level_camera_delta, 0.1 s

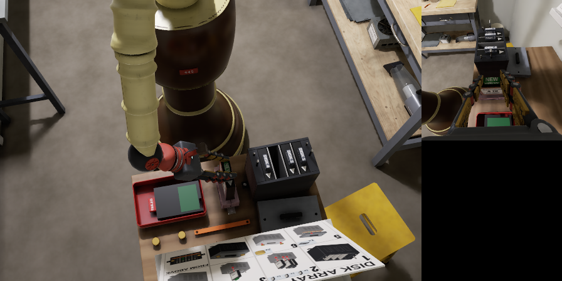R 23 1065 416, 69 71 15, 20 1 -98, 43. Base. Camera 1260, -1 90 43, 100 2 0

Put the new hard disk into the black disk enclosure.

R499464499500500500478 B500500500
